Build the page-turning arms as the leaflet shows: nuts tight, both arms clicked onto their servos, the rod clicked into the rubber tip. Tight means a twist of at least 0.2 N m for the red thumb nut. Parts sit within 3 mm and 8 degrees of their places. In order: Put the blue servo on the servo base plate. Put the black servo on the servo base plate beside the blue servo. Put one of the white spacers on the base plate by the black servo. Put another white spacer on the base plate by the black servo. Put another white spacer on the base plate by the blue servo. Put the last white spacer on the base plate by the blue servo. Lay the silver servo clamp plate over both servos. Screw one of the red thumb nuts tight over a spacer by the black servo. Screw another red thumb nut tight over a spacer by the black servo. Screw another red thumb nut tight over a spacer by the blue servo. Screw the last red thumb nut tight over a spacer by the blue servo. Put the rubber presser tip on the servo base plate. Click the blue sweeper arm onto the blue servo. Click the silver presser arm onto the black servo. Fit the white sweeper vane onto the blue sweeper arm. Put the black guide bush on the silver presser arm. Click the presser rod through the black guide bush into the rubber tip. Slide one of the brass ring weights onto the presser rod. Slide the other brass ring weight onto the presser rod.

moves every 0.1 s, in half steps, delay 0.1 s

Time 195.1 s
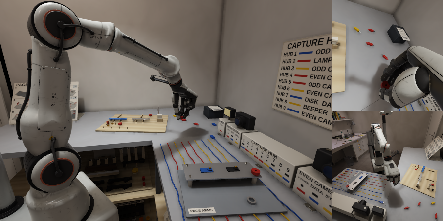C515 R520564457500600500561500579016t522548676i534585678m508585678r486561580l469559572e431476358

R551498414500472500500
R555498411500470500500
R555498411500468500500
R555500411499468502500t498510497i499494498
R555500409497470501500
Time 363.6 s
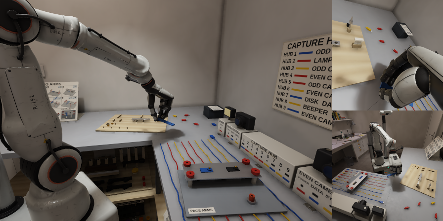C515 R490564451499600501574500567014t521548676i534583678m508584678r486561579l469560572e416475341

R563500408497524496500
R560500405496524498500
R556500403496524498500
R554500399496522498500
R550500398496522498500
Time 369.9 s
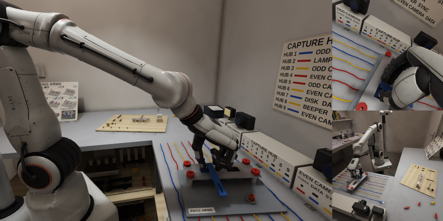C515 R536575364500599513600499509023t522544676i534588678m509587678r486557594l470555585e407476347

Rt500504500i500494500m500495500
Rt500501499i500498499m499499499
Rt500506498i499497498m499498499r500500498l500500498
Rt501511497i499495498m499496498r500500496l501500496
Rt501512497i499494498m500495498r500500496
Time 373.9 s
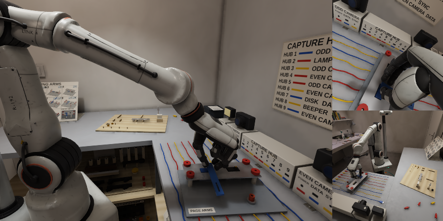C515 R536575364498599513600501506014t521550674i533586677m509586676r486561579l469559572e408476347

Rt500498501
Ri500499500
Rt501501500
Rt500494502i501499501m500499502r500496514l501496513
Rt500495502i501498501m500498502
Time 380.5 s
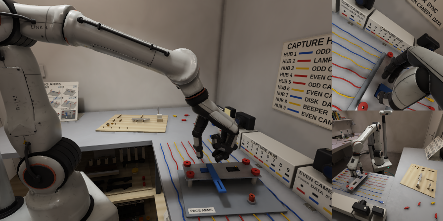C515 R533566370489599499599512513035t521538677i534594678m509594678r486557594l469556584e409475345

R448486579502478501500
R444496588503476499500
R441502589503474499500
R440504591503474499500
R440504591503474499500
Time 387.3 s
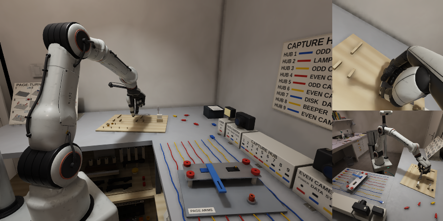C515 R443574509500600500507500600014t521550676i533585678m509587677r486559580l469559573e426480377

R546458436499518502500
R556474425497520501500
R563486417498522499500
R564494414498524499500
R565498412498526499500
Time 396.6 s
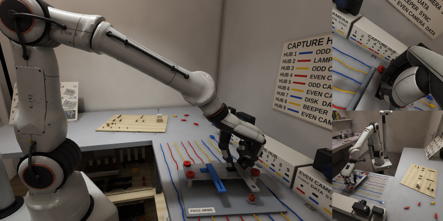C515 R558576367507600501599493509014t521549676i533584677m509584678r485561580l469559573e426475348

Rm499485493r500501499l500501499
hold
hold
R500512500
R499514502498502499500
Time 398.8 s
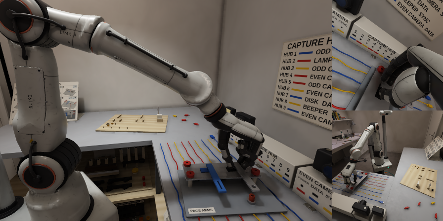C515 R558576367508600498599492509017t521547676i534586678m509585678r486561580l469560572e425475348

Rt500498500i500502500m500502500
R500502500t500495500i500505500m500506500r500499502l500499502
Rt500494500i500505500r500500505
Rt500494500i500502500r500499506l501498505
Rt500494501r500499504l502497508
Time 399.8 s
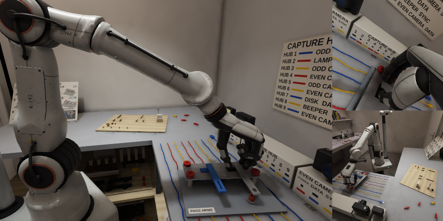C515 R558576367508600499599492509030t521541676i534592678m509592678r486557593l469557583e426475348

Rt500500501i500499501m500499500l501499502
R498500499t500505499i500499500m500497499l501499501
Rt501514497i499494499m500493498r500501496l500500497
Rt500501500i500499500m500499500r500500501l500500501
R500498500502500501500m500502501r500500502
R502496496509500505500t499494501m500503501r500500502
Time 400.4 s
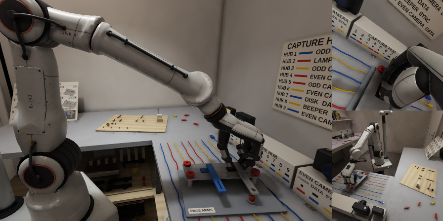C515 R558576367508600499599493509021t522546676i533589678m509588677r486557593l470556584e426475348

R503498495516502508500t500498500
R504498493520502510500
R503498495520502510500
hold
R499498497504500502500
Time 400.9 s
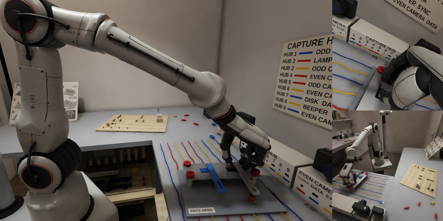C515 R559576366500599513600499507026t521543676i533590678m509590678r486557594l470556585e429475347

hold
R500498500
Rt500502500i500497500m500497500
Rt500505500i500495500m500495500
Ri500494500m500495500
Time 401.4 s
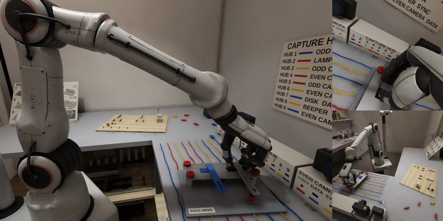C515 R559576366499599514600500507023t521544676i534588678m509588678r486557594l470556585e430475347

Rt500504500i500494500m500495500
Rt500499500i500494500m500498500
Rt500503499i500498499m500498499l501500499
Rt501509497i499498498m500497498r500500497l501500497
Rt502514496i499496498m500495497r500500496l501500496
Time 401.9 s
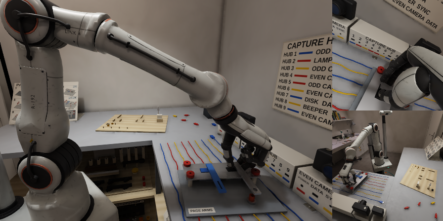C515 R559576366499599513600500507017t521545677i534583678m509584678r486557594l470556584e430475347

Rr500500496l501500496
Rt501512497i499494498r500500496l501501496
Rm499495498r500500496l501501496
Rr499501496l500501497
Rr499501496l500500497
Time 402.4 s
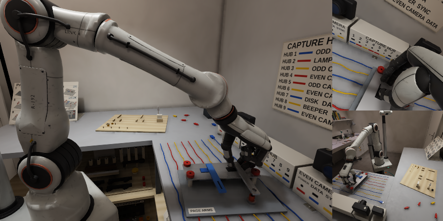C515 R559576366499599514600500507016t521547676i534583678m509584677r486557587l471557578e430475347

R497498501498500499500r500501496l500501497
R496494503492502498500
R495490506485504494500r500501497l500501497
R491488509481504493500
R493490510483504494500t501511497r499502498l500501498
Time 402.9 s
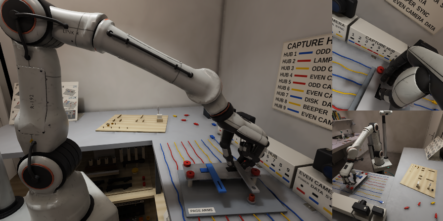C515 R558575367502600506600497505015t521547676i534583678m509584678r486558581l469558573e428475347

R497492505488502496500
hold
R498500499500500500500r500502499
hold
hold
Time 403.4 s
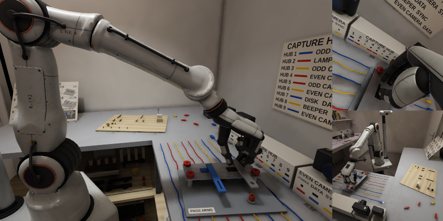C515 R558573367505600500600495504015t521547676i534583678m509584678r486561579l469559572e425475348

R502502501496500503500
R504504500494500504500
R504506500
R503504499
R501504498
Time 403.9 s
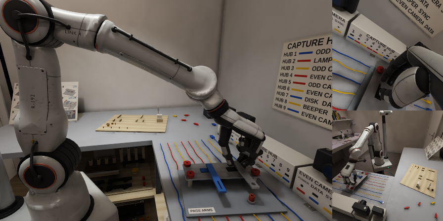C515 R558575367503600497600497504015t521547676i534583678m509584678r486561579l469559572e427475348

R502504496
R499506497
R498508499
hold
hold
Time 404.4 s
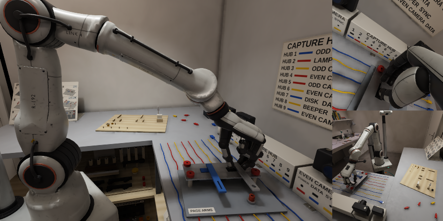C515 R559576367503600497600497504015t521547676i534583678m509584678r486561579l469559572e428475348

R499500502t501508498i499496499m500496499
Rt500503499i500499499m500499499
Rt500499500i500501500m500501500
R498500499502500501500t500499500i500501500m500501500
R500498496510498503500t500498500i500502500m500502500
R500496491516496504500t500498500i500502500m500502500
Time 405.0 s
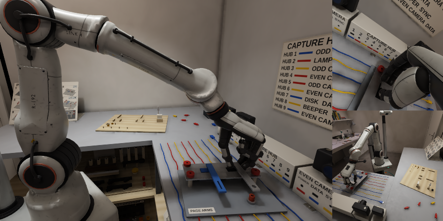C515 R558576367503600498600497504019t521546676i534585678m509586678r486561579l469559572e428475348

R500496491521496504500t500498500i500502500m500502500
R501494494521498504500i500503500m500503500r500499502l500499502
R500496496514498503500i500503500r500495505l501497507
Rr500499507l500498505
R500498500r500499505l501497505
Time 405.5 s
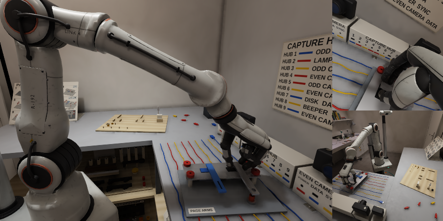C515 R559575366499599513600500507025t521543676i534589678m509590678r486559582l469557575e430475347

R500498500r499502506l501499506
Rt500502500i500498500m500497500r500499508l501499507
Rt500504500i500496500m500495500
Ri500496500m500495500
Rt500500501i500496500m500495500
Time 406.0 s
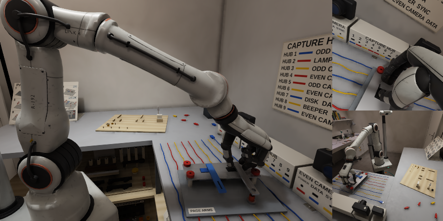C515 R559575366499599513600500507021t521545676i534587678m509587678r486558593l470555585e430475347

Rt500498500i500496500m500495500
Ri500495500m500501500
Rt501504499i499500500m500499499
Rt501510498i499498499m500497498r500500497l500501498
Rt501513497i499496498m500494498r500500496l501501496
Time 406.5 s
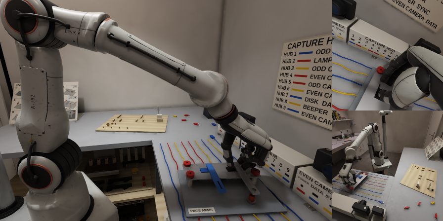C515 R559575366499599513600500507018t521544677i534583678m509584678r486558594l470555585e430475347

Rt501513497i499494498m500493498r500500496
Ri499494498r500500496l501501496
Rr500500496l501501496
Rm499494497r500500496
Rr499501496l500501497
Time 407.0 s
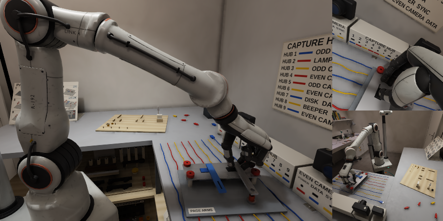C515 R559575366499599513600500507015t521547677i533583678m509583678r486558587l470557579e430475347

hold
R499500502498500499500r500501496l500501497
R500500504487498503500
R501500507479498505500r500501497l500501497
R502502505482498504500
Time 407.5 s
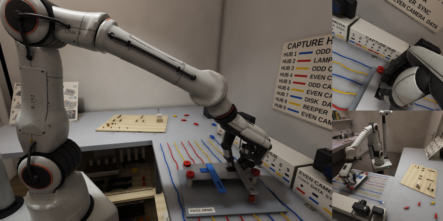C515 R559575366498600510600501508015t521547677i533583678m509583678r486559582l470558574e430475347

R501504503487498503500t500512497r499502498
hold
hold
hold
R498506499497500501500t501520493i499491497m499491496r500500501l501500501
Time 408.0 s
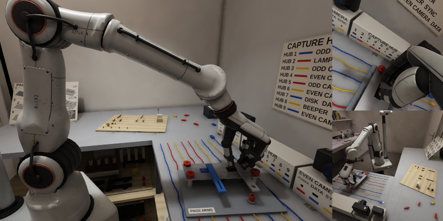C515 R559576366496600500600504508015t521546677i533583678m509583678r486560580l469559572e432476348

R498510499t503531489i498486495m499486494
Rt503531488r500501500
R498510499t503532489i497486495m499485494l500500499
Rr500501499
R498510499499498502500
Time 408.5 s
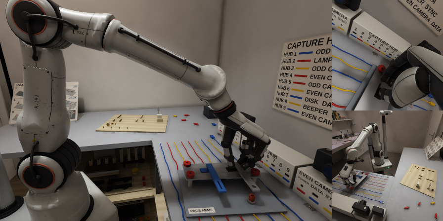C515 R559576366496600499600504508014t521547676i534583678m508582678r486561580l469559573e432476348

hold
hold
R497512501498500499500
R497516501496500498500
R497522501
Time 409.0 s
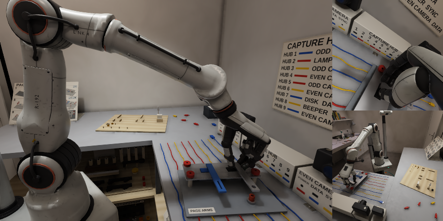C515 R559576367496600498600504509014t521547676i533583678m508582678r486561580l469559572e432476348

R498528499
R496528498499500502500t502532488
R496526498t504533488m500487494
hold
R496524498
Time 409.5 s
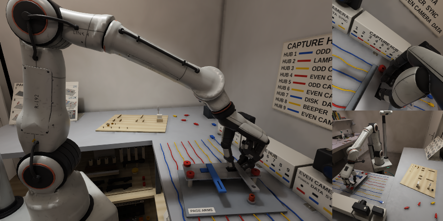C515 R559577367497600497600503509014t521546677i533581677m508581677r486561580l469559572e432476348

R496516498
R496506498
R496500498
R496498498
R498498499
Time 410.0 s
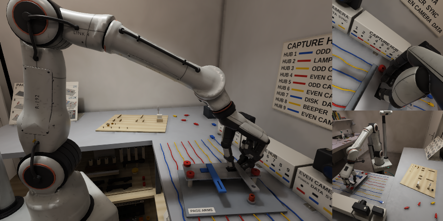C515 R559576367497600497600504509014t521547677i533582677m509581677r486561580l469559572e432476348

R498498499
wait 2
Rt501517495i499493498m500493497
Rt499500500i500499500m500499500
Rt500499500i500501500m500501500
Rt500499500i500501500m500501500
Rt500499500i500502500m500502500
Rt500498500i500502500m500502500
Rt500495500i500507500m500508500r500497504l501498504
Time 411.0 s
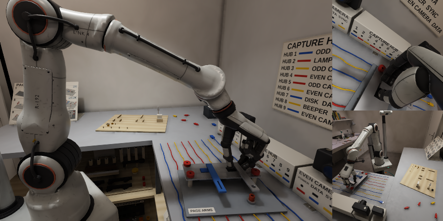C515 R559576366496600497600504509020t521544677i533585678m509584678r486561580l469559572e432476348

Rt500497499i500506500m500507500r500496505
Rr500496506l501498508
Rt500501500r500499508
Rl500500504
Rr500501505l500500502
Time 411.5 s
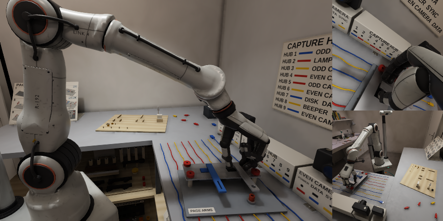C515 R559576366496600497600504509030t521541677i533591678m509592678r486557590l469556581e432476348

Rr500500503l500500502
Rl501500502
hold
R497486501t500504499i500499500m500499500l501499501
R497464501t501507498i500498499m500497499r500501498l500499499
R495444511500498500500t500501500i500499500m500499500r499500500l500499501
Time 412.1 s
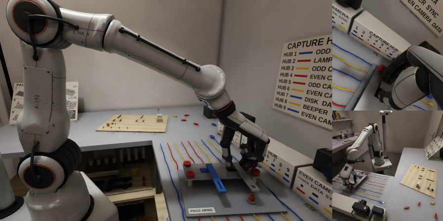C515 R559575366496600497600504509028t521542677i533591678m509592678r486557594l470556584e431476348

R486438527500492500500r500500501
R475446548500486500500
R465462568500480500500
R458478582500476500500
R453490591502472501500
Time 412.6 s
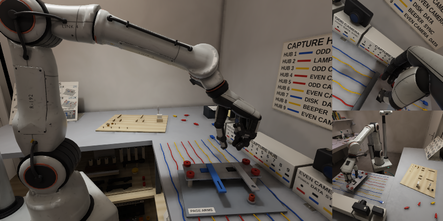C515 R554562376498600496598503518026t521543677i533590678m509590678r486557594l470555585e424475348

R451496596504472502500
R450500593504472502500
R450500593504472502500
R452500594503472499500
R451502596504472500500
